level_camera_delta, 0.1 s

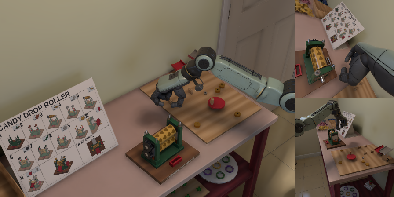R 77 1182 1313, -2 100 0, -99 -2 15, 11, tips 22 35 129, 23 78 131, 8 53 89, -13 48 80. Base. Camera 1358, 0 66 75, 100 0 0

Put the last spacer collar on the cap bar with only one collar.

R527517540501521500501t500500500i500500500m500500500r500500499 B500500500
